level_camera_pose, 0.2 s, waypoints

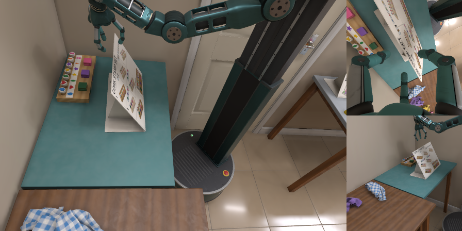R -174 564 817, 20 98 3, 63 -10 -77, 71, tips 0 -43 152, 38 22 152, -38 22 152. Base. Camera 919, 13 77 63, 99 -16 0
R457641454520598503563490423071t500500500i500500500m500500500 B500500500

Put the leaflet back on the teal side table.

done
